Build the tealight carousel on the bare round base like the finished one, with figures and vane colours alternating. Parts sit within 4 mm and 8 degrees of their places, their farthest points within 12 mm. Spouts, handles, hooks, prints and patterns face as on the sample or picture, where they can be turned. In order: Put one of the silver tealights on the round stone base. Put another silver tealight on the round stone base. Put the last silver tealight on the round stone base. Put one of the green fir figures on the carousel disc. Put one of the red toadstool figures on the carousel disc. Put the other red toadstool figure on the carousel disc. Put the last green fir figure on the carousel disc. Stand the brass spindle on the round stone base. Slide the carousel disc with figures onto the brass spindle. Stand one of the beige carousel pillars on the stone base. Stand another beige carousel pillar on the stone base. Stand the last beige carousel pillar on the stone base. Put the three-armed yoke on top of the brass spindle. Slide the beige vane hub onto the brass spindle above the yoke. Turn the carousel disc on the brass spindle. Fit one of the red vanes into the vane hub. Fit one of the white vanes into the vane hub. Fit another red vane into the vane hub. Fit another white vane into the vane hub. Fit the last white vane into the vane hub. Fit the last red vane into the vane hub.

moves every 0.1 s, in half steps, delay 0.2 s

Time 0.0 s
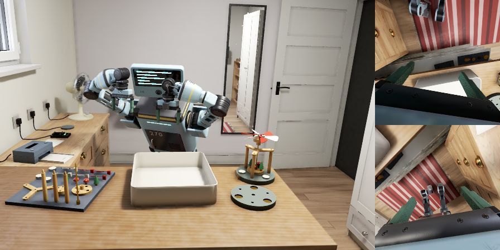C516 R407608687500600500406500534110e351585729 L476617665499600500594501466110e548590660

hold
R500496500 L500496500
R500488502e501508486 L500488502e495502492
R500478502e500506480 L500478502e491500489
R500470500e501488488 L500470500e491490491
R502462500e504468500 L500462500e492480495
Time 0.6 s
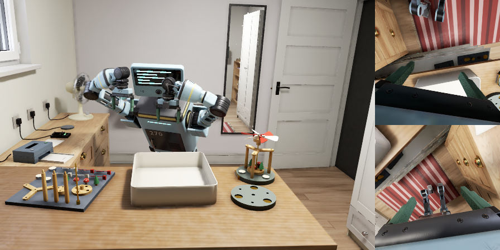C516 R407606687500600499406500534110e352585728 L476615665499600500594501466110e548590660

R502452502e506458504 L500452502498500500500e490474497
R500448502e508454505 L500448502e490470499
R500450500498500500500e506456506 L500450500e492468501
R500458498e504458506 L500458498e494470500
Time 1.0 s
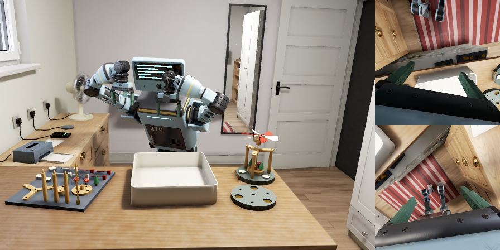C516 R407596688500600500406500534110e353580727 L476605666499600499594501466110e546586659

R500460500e504458506 L500460500e496470500
R500458500e504458506 L500458500e496468502
R500460500e504458506 L500460500e496466502
R500458500e504458506 L500460500e498464504
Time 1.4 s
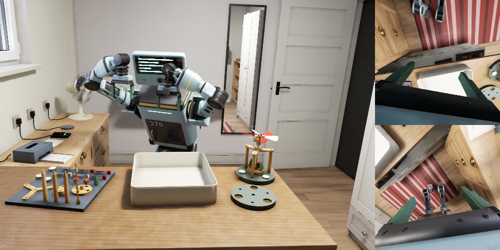C516 R407586688500600499406500535110e354570729 L476595666499600499594501466110e544579659

R500460500e504460506 L500460500e500462504
R500462500e504460506 L500460500e500462506
R500462500e504462506 L500462500e500462506
R500462500e504462504 L500464500e500464506
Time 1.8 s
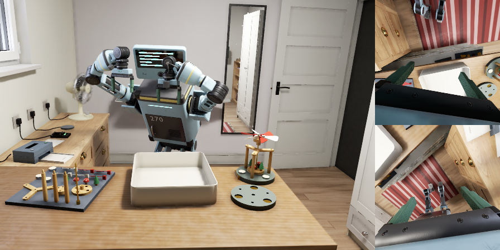C516 R407577688500600499406500535110e355561730 L476586666499600499594501466110e544571659

R500460500e504460504 L500460500e500460506
R500458502e504458506 L500458502e503458508
R500460502e504460506 L500462502e503460508
R500462500e504462506 L500462500e502462506
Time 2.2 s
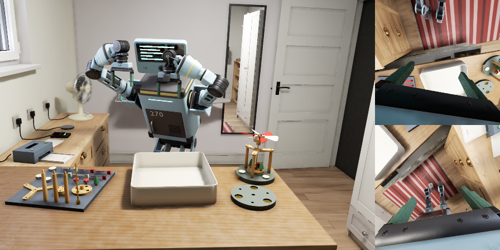C516 R407568688500600499406500535110e356552731 L476577666499600499594501466110e544562661

R500460500e504458506 L500458500e501460508
R500458500498500500500e505456508 L500456500e503458510
R500458500e507456507 L500458500e503458510
R500460500500500500500e509458507 L500460500e503460512
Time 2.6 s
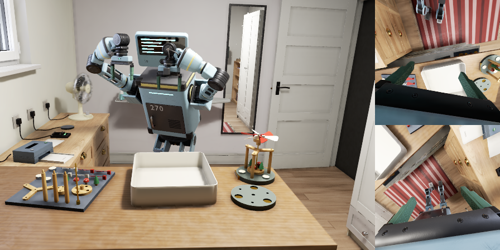C516 R407559688500600499406500535110e357544732 L476568666499600499594501466110e544553662

R500466498e509462507 L500466498e503464512
R500478496502500500500e504470506 L500478498e503472510
R500488496e502476506 L498488496e505478508
R498500496 L498500496502500500500
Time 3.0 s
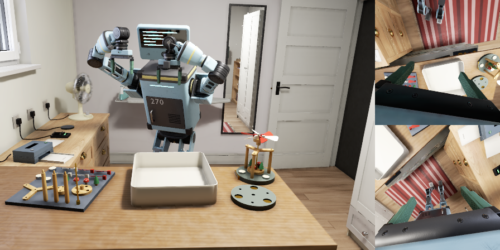C516 R407552688500600499406500535110e358535734 L476561666499600499594501466110e544544665

R498506496502500500500
hold
R502492502
R500496504
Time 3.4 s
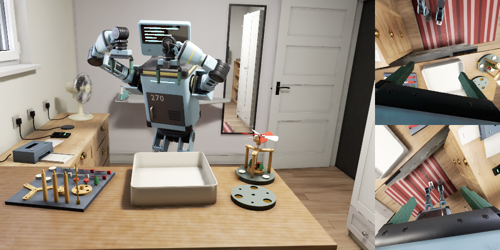C516 R406552687500600500406500534110e358532734 L476561665499600501594501466110e544543666

L500498502 B501500499
B506501493
B516503481
B527505468
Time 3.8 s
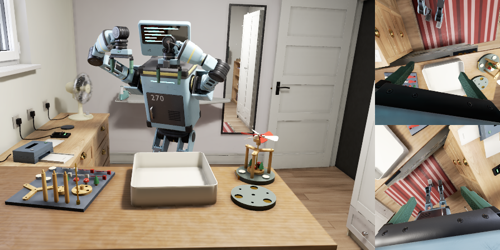C516 R406551687500600500406500535110e358532735 L476560665499600500594501466110e544542666

B538507455
B548508444
B555508436
B560508430
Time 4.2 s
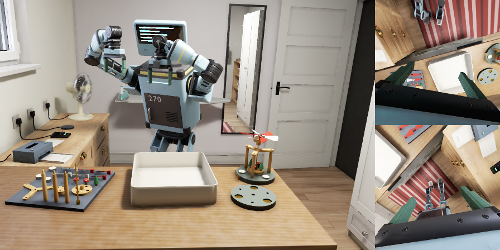C516 R395551682500600500410500545110e353532734 L462560652499600500590501456110e532542649

B563509426
B563509425
B562509427
B559508431
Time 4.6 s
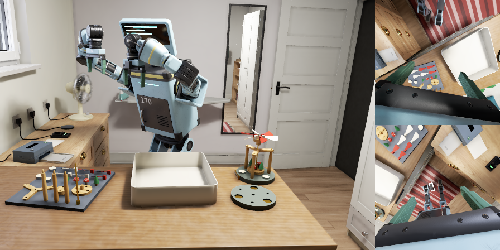C516 R371551675500600500422500563110e342532735 L429560632499600501578501438110e499542615

B554507437
B546507446
B536506456
B526504468
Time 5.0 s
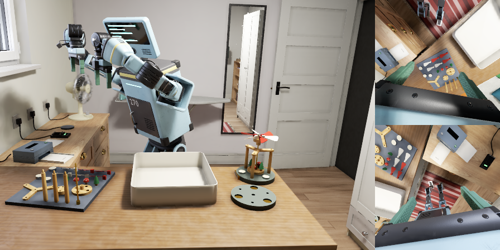C516 R346551673500600500436500577110e330532738 L395561619500600501564501423110e459542587

B514503482
hold
hold
hold
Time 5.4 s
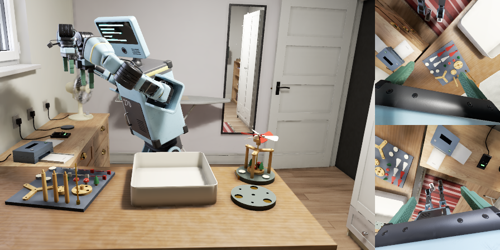C516 R336552674500600500443500582110e325532741 L380561616500600501557501418110e438542578

hold
hold
hold
hold
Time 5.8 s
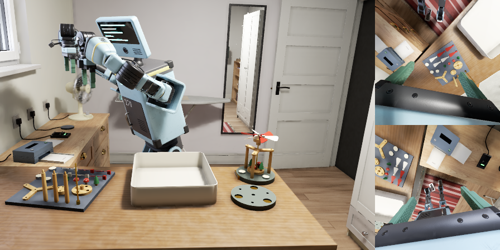C516 R338551675500600500443500582110e326532741 L382560617499600501558501418110e438542578

hold
R500500500 E505502
E526511
E558525
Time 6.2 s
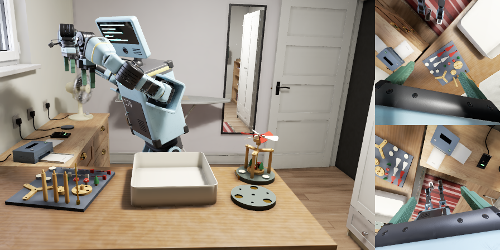C516 R338551675500600500443500582110e326532741 L382560617499600501558501418110e438542578

E588538
E605545
L500500500 E601543
E577533
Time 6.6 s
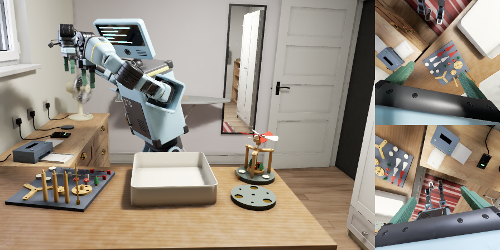C516 R337551674500600500443500582110e326532741 L382560616499600501558501418110e438542578

hold
hold
hold
hold
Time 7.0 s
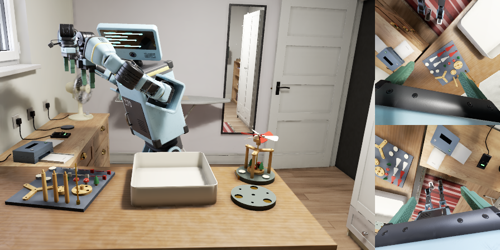C516 R337551674500600500443500582110e326532741 L382560616499600501558501418110e438542578

hold
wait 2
L489510493500488500500e504492502
L476520483498474498500e505482506
L459532472498458498500e505472509
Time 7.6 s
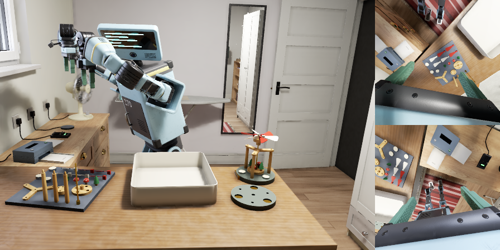C516 R338551674500600500443500582110e326532741 L381561616499600501558501419110e438542578

L446542466500446500500e499472512
L437546461500436502500e487486511
L435554459498432500500e471506511
L437560459498434500500e467520508
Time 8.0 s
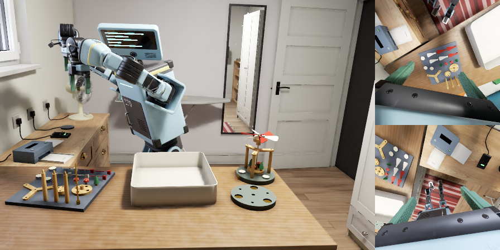C516 R338551674500600500443500582110e326532741 L372568610500600500583500444110e439537580

L442558464498442502500e469520508
L461552476500460502500
L481544488500478500500
L491526495
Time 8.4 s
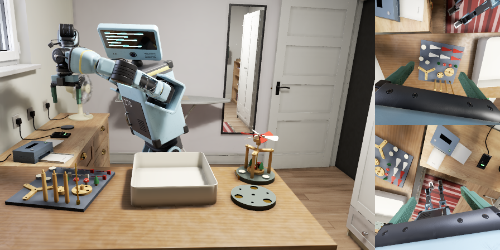C516 R337551674500600500443500582110e326532741 L358580602500600500599500486110e432540582

hold
hold
hold
hold
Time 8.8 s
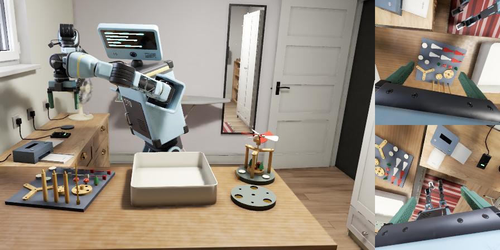C516 R337551674500600500443500582110e326532741 L357585601501600500600499492110e430543582

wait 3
L497516492500498502500
L492536483500496504460
L487560471500492502460
L482576464500490500460
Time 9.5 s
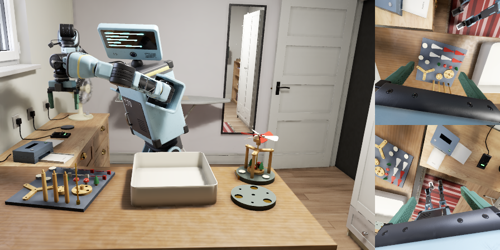C516 R338551675500600500443500582110e326532741 L356586600500600500600500493110e430543581

L479588458500490500462e489538493
L477592458500490500500e487540495
L477592458500488500500e484544498
L479592458498488500500e484548500
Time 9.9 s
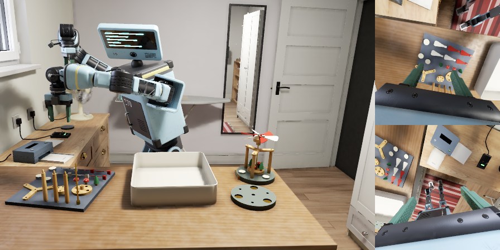C516 R337551674500600500443500582110e326532741 L353602593499600501600501499060e429551579

L479592456498488502500e482548502
L479594458500490502500e479550506
L479594460500490500500e475552511
L479592460498490500500e472554515
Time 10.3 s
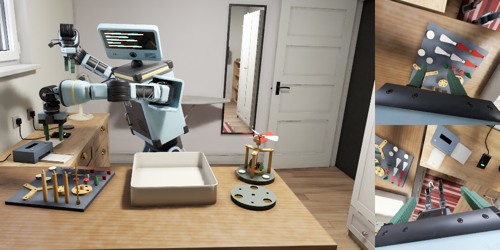C516 R338551674500600500443500582110e326532741 L348622583499600500600501508050e425561579

L482594466498490500500e472556519
L485588472500492502500e474552521
L492576483
L495556492500498500500
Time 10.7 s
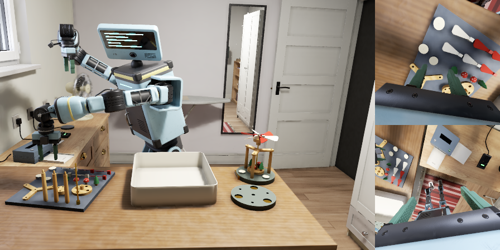C516 R337551674500600500443500582110e326532741 L343642575499600500599501516050e419573583

L498528496
hold
hold
hold
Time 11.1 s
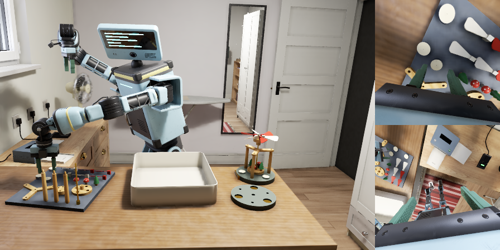C516 R337551674500600500443500582110e326532741 L342655572499600501598501518050e416581586

hold
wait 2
L498518498
L496536496
L496542500
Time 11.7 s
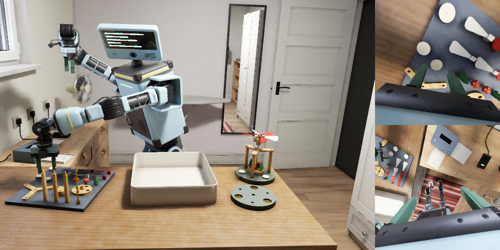C516 R337551674500600500443500582110e326532741 L342655572499600500598501518050e416581586

L496534500
L498520500
hold
L500500500
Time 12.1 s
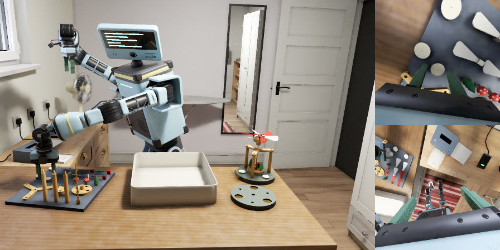C516 R337551674500600500443500582110e326532741 L341663572499600500598501519050e413586589

L500500500498500502480
hold
L500500500500500500500
hold
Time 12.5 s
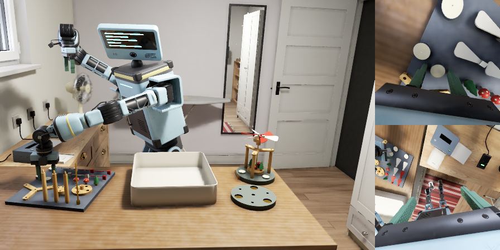C516 R337551674500600500443500582110e326532741 L341664572498600500598502518048e414587589

hold
L500500500500500500497
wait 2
L500476500
L504448500
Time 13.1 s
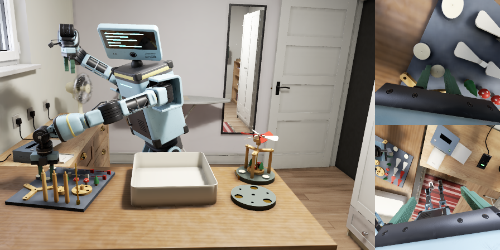C516 R338551674500600500443500582110e326532741 L341664572498600500598502519033e414587589

L518420496e530444464
L538408494
L565412491
L593430488
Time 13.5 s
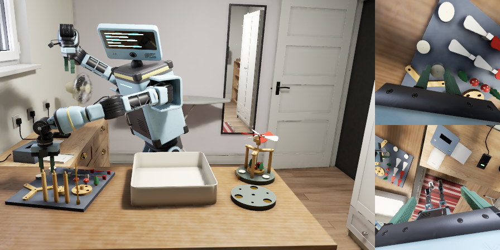C516 R337551674500600500443500582110e326532741 L344651571498600499598502518033e417580585

L611454486
L621474484e619472452
L625488486e621480462
L625496486e622490472
